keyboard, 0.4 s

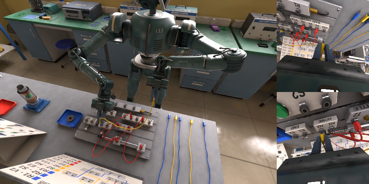R -202 637 354, -18 76 -63, 96 0 -27, 13. L 90 547 434, -18 76 -63, 96 0 -27, 13. Base. Camera 710, 1 74 67, 100 -1 0

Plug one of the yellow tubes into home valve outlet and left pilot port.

R> f11 w1 x13 L> x13
